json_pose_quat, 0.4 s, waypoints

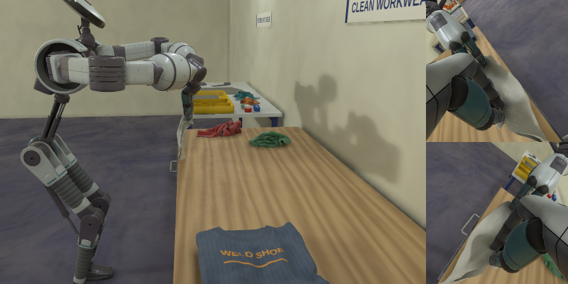R 586 -155 1040, -1 4 -100, -7 100 4, 3, tips 18 39 154, 26 61 154, 6 64 154. L 594 8 1041, 0 -3 -100, 9 100 -3, 0, tips 20 -41 154, 28 -62 154, 6 -62 153. Base. Camera 587 -1849 1417, 7 96 -29, 100 -7 0
{"right": {"position": [0.586, -0.155, 1.040], "rotation": [0.007, 0.033, -0.999, -0.019], "gripper": 0.003, "thumb": [0.018, 0.039, 0.154], "index": [0.026, 0.061, 0.154], "middle": [0.006, 0.064, 0.154]}, "left": {"position": [0.594, 0.008, 1.041], "rotation": [0.001, -0.045, -0.999, 0.016], "gripper": 0.000, "thumb": [0.020, -0.041, 0.154], "index": [0.028, -0.062, 0.154], "middle": [0.006, -0.062, 0.153]}, "base": [0.000, 0.000, 0.000]}

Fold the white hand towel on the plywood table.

{"right": {"position": [0.616, -0.157, 1.010], "gripper": 0.000, "thumb": [0.024, 0.071, 0.143], "index": [0.028, 0.045, 0.147], "middle": [0.007, 0.056, 0.150]}, "left": {"position": [0.624, 0.006, 1.011], "thumb": [0.024, -0.071, 0.143], "index": [0.029, -0.043, 0.147], "middle": [0.007, -0.055, 0.150]}}
